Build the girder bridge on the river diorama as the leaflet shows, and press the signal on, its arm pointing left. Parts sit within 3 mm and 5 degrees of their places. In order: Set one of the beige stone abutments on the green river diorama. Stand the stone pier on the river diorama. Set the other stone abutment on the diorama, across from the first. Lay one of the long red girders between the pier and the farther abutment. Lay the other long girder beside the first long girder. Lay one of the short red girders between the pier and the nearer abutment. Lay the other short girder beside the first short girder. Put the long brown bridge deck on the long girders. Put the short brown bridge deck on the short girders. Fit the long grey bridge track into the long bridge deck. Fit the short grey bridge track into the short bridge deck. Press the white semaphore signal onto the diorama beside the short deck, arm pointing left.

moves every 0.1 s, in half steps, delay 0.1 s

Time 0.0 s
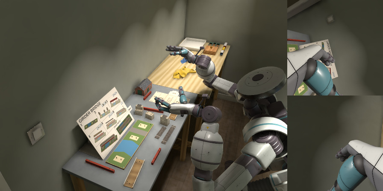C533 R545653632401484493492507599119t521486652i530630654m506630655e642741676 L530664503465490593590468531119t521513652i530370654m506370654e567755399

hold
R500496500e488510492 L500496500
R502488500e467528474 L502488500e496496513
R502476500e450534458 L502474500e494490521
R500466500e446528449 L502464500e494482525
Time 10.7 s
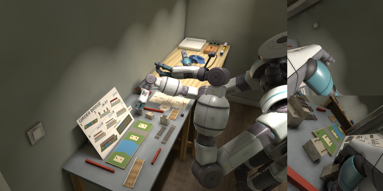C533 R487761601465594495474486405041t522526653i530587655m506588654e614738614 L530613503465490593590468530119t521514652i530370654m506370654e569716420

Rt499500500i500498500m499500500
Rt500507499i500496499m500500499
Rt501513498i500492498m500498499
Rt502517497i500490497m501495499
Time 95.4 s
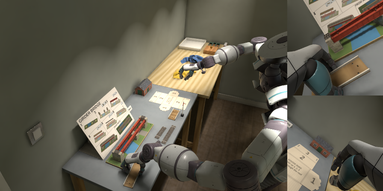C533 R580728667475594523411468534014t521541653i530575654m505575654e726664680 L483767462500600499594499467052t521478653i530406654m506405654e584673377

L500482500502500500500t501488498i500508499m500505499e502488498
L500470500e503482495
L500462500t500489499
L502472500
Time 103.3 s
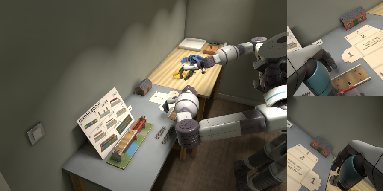C533 R580728667475594523411468534014t521541653i530575654m505575654e726664680 L551757589504600508591500458066t521486653i530399654m506399654e552692458

hold
L500514500
L500528500
L500540500
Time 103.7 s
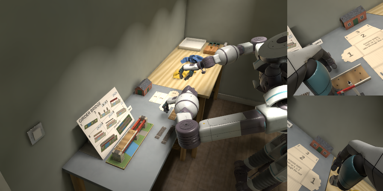C533 R580728667475594523412468534014t521541653i530575654m505575654e726664680 L551758589504600508591500458066t521486653i530399654m506399654e552692458

L500538502e504520501
L500534502502500500500e504514501
L500524500
L500512498
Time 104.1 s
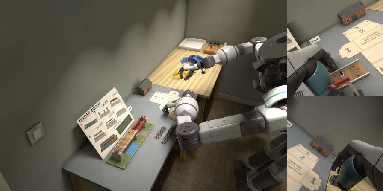C533 R580728667475594523411468534014t521541653i530575654m505575654e726664680 L551766589504600509591500458066t521486653i530399654m506399654e553697459

hold
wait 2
Lt500495500i500504500m500503500
Lt500493500i500505500m500505500
Li500505500
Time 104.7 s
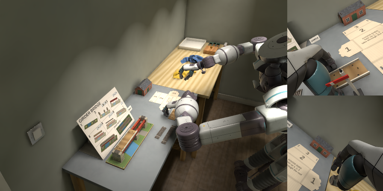C533 R580728667475594523411468534014t521541653i530575654m505575654e726664680 L551767589504600509591500458065t521485653i530400655m506399654e554697458

Lt500496500i500505500m500505500
Lt500496500i500505500m500505500
Lt500501500i499500500
Lt501500500i500501500m500499500
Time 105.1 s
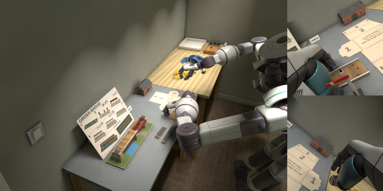C533 R580728667475594523411468534014t521541653i530575654m505575654e726664680 L551767589504600509591500458054t521480653i530406655m506405654e554697458

Lt501495499i500503500m500500499
Lt501489498i500506499m500501499
Lt500488498i500507499m500504499
L500496500
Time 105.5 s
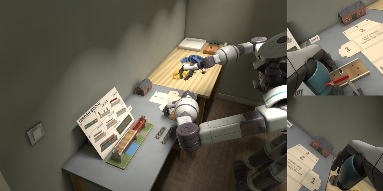C533 R580728667475594523411468534014t521541653i530575654m505575654e726664680 L551767589504600509591500458052t522479653i530406655m506405654e554697458

L500490500t500489499i500509499m500505500
L500482500
L500476500
L500474500
